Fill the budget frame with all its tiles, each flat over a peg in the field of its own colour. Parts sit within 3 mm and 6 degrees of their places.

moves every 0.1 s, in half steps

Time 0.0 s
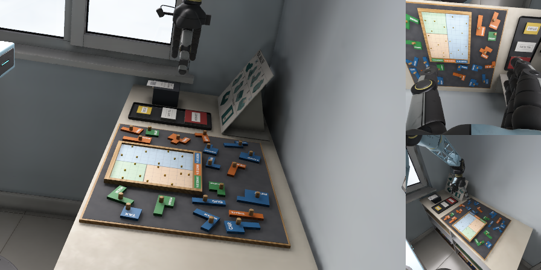C523 R498593617499600500497500600152t500408676i530590678m500590678r470590678e410466570

hold
B505500500
B517500500
B528500500
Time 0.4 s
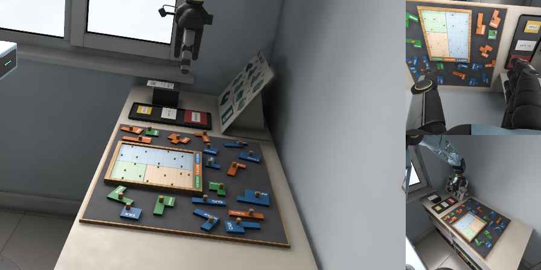C523 R502593617500600500497500600152t500408676i530590678m500590678r470590678e412466570

B531500500
B521500500
hold
hold
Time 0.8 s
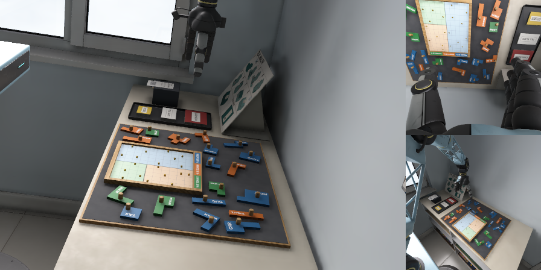C523 R509593618499600500497500600152t500408676i530590678m500590678r470590678e421466570

hold
hold
hold
hold
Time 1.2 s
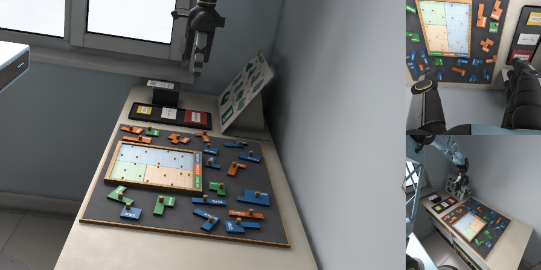C523 R509593617499600500497500600152t500408676i530590678m500590678r470590678e421466570

hold
Ri500507497r500507497
Ri500517491r500517491
Ri500523487r500523487
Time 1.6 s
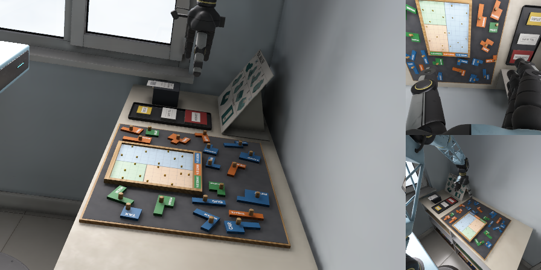C523 R509593618499600500497500600152t500408676i530601673m500590678r470601673e421466570

Ri500522486r500522486
Ri500516489r500516489
Ri500511492r500511492
Ri500507494r500507494
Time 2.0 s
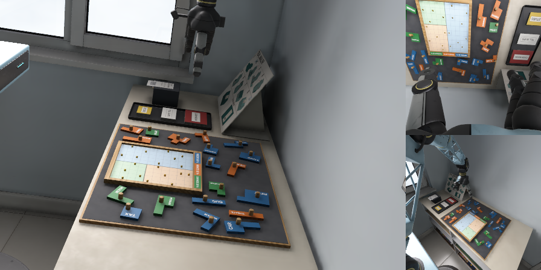C523 R509593618499600500497500600152t500407676i530622659m500590678r470622659e421466570

hold
R502502500t500502500i500502498m500498500r500502498
R506508500500496500500t500506500m500495500
R514516501500492500500t500508500m500492500
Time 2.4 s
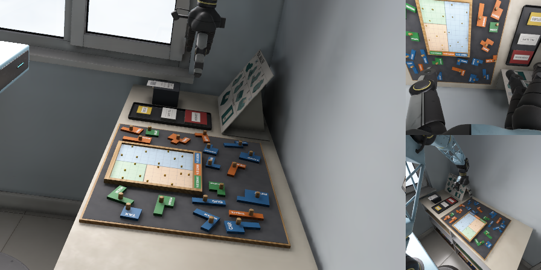C523 R510594618499600500496500600151t500412676i530625657m500586679r470625657e422466570

R526528503500488500500t500510500m500490500
R540540502500482502500t500510499m500490499
R552554504502476502500t500509499m500490499
R558562503502474502500t500507500m500490500
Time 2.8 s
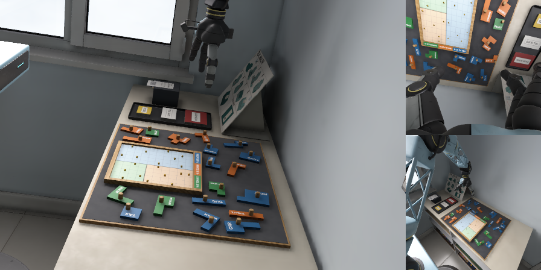C523 R518603618498600500482500598126t500423676i530625657m500573678r470625657e430473571

R560564505502472500500t500506500m500490500
R560564507502472500500t500506500m500489500
R562564505502472500500t500507500m500489500
R562566505504472500500t500508500m500489500
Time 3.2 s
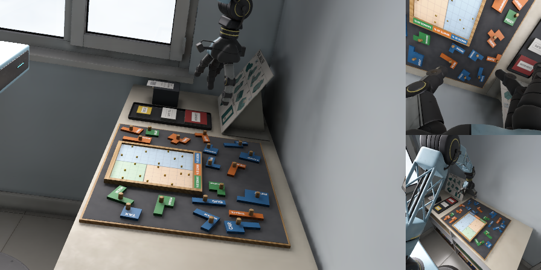C523 R531616620497600501463498593106t500430676i530625657m500560678r470625657e444485571

R560564505504470500500t500508499m500489500
R560564503502470500500t500509500m500488500
R562564505502472500500t500509500m500488500
R562566507504472498500t500509500m500488500
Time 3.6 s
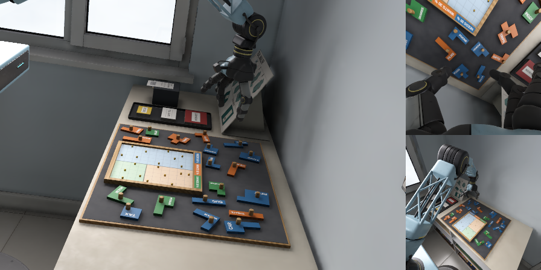C523 R543629621495600502445496583083t500440676i530625657m500545678r470625657e456501571

R560566505504472498500t500509500m500489500
R560564503504472498500t500509500m500489500
R560564505502472500500t500509500m500488500
R560564505502472500500t500510500m500488500
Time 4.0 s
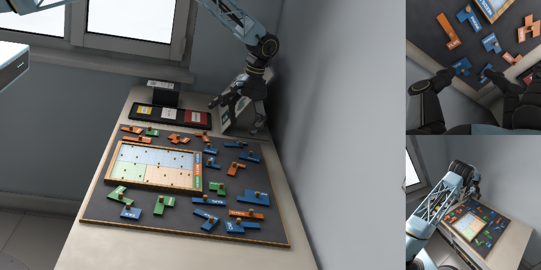C523 R555642622494600503429494570059t500450676i530625657m500532678r470625657e466519572

R556560505502474498500t500511500m500488500
R550552506504476498500t500512500m500495500
R540542504504480498500t500512500m500495500
R530532503502486498500t500512500m500496500
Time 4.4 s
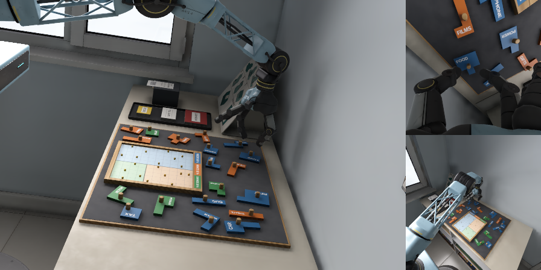C523 R565652623494600504419493558037t500463676i530625657m500523678r470625657e473537573

R520520501500492498500t500512500m500497500
R510510502500496498500t500512500
R506504500t500503499i500499501m500494499r500499501
R502502500t500508497i500496504m500485495r500496504
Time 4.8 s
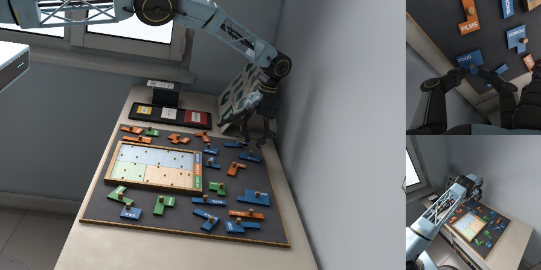C523 R567654623494600504417493556022t500473676i530624657m500518678r470624657e474543574

R502500500500500500500t500503500i500501500m500501500r500501500
Rt500503500i500501500m500501500r500501500
Rt500501501i500501499m500508502r500501499
hold
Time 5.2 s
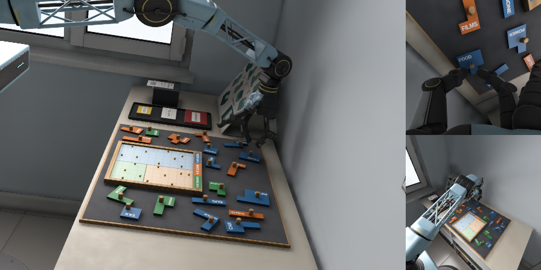C523 R567655623494600504417493556018t500476675i530624658m500518677r470624658e474543575

hold
R500518500500498500500m500502501
R502534502
R502540502
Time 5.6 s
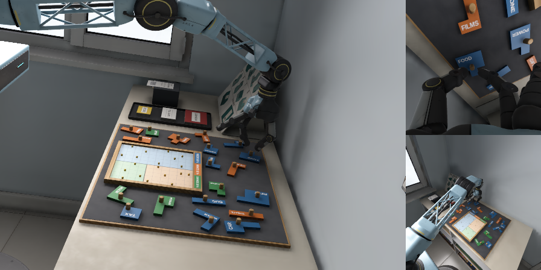C523 R568659624494600504417493555021t500477676i530624657m500521678r470624657e474546575

R502530500
R498522498
R500520500t500501500m500498500
R500514500t500504500m500495500
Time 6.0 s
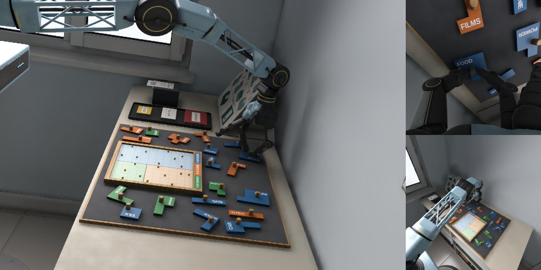C523 R568664624494600504417493555019t500477676i530624657m500520678r470624657e475549576

R500508500t500504500m500495500
Rt500504500m500495500
Rt500504500m500495500
Rt500504500m500494500
Rt500504500m500500499
R500498500t500502499i500499501m500495498r500499501
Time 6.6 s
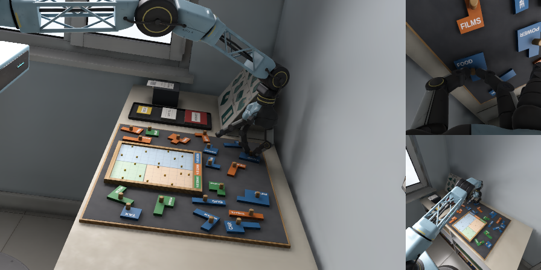C523 R568664624494600504417493555010t500482676i530624657m500515679r470624657e475550576

R500490500t500503499i500494505m500493497r500494505
R500476500i500493506m500492497r500493506
R498462500500502500500i500492506r500492506
R496454498500508500500t500504499i500492506r500492506
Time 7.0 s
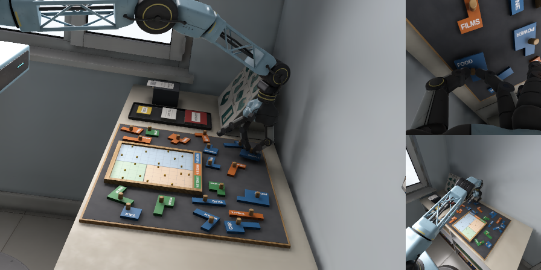C523 R567660624494600504417493555009t500482676i530618663m500514678r470618663e475547575

R492452496500520500500i500492505r500492505
R482464491500538502500t500504498i500492505r500492505
R473476489502554502500i500493504r500493504
R467490485502570502500
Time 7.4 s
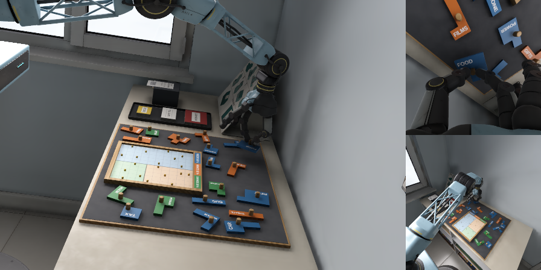C523 R564653622495600505432493573009t500482676i530608669m500514678r470608669e472536573

R461496484500582500500
R457500484500586500500
R457498484500588500500
R459498482502588502500e469438521
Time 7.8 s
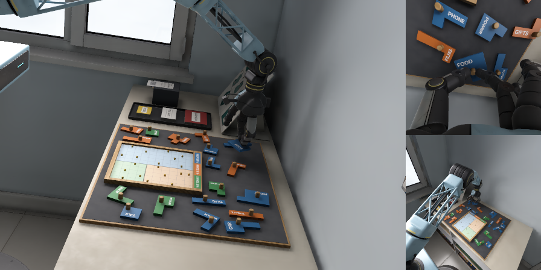C523 R556653619499600507485493599009t500482676i530606670m500514678r470606670e468522573

R457498484502588502500e467442528
R457500486500588502500
R457500484500588502500
R459500484500588502500
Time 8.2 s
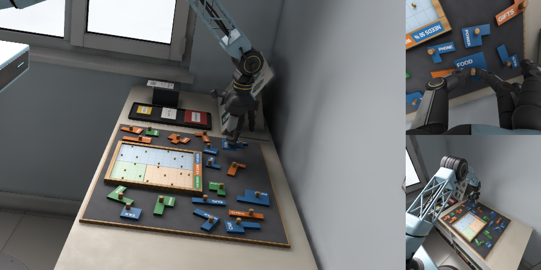C523 R548653616503600507545492589009t500482676i530606670m500514678r470606670e461511579

R457498484500588500500
R457498486500588500500
R457498484500588502500
R459500484500588502500
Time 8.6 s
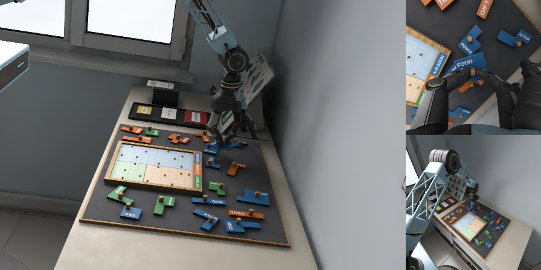C523 R540653612506600505589492545009t500482676i530606670m500514678r470606670e453504588

R459500484500586502500
R457500486500586502500
R457500486500588502500e459490562
R459500486500588502500e459494564
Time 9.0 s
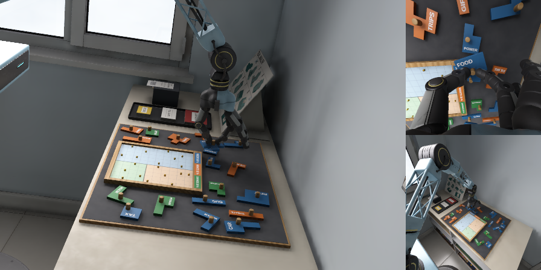C523 R531653609507600501599493485009t500482676i530606670m500514678r470606670e446500598

R459500486498588502500e463498560
R459500484498588502500e466500552
R459502484500588502500e466502552
R459502486500588502500e466504550
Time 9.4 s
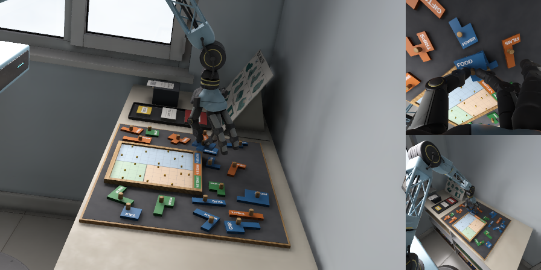C523 R523653606505600497572494430009t500482676i530606670m500514678r470606670e439500609

R459500484500588502500
R461500484498588502500
R461500484498586502500
R463500486500580502500
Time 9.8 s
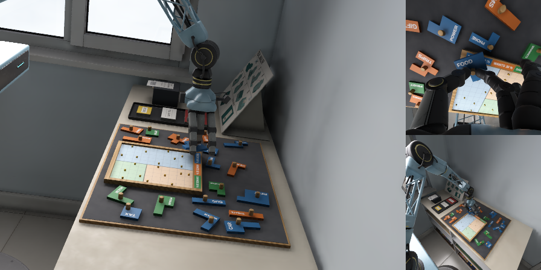C523 R515652603501600494518494402009t500482676i530606670m500514678r470606670e433501617

R465502486500574502500
R471504487500560500500
R480506491498544500500
R490504496500524500500
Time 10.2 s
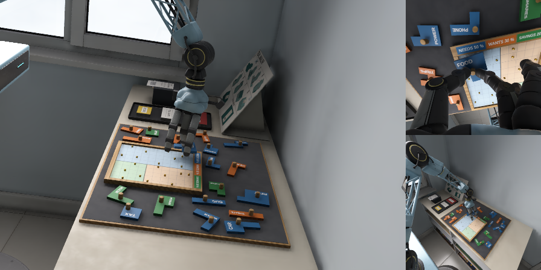C523 R509653600499600494474494404009t500482676i530606670m500514678r470606670e429502622

hold
hold
hold
R496508498500504502500
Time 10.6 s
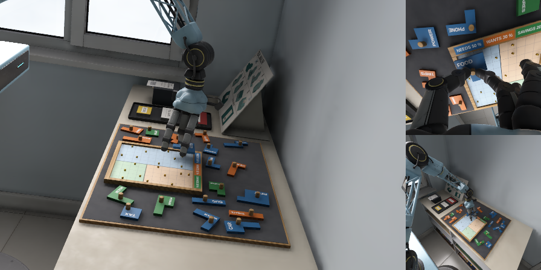C523 R509653600498600494471494405009t500482676i530606670m500514678r470606670e429503622

R496516496500508500500
R496516498500508500500
R498508500
hold
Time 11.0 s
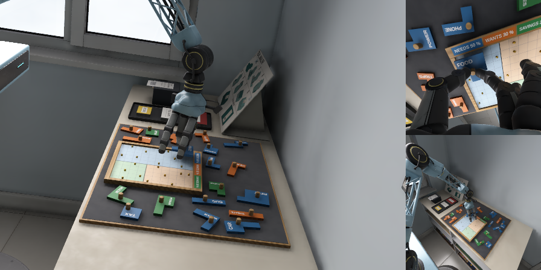C523 R508656600498600495466494406009t500482676i530606670m500514678r470606670e430504623

hold
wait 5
R502506500500502500500
R504512500
R502516500
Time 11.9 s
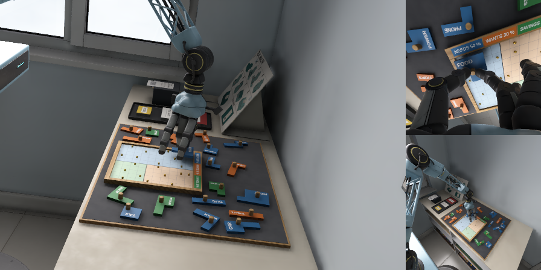C523 R508657600498600494466494406009t500482676i530606670m500514678r470606670e431505623

R500514500500500498500
R500510500
R500508498i500499501m500494498r500499501
R502508498e502510506
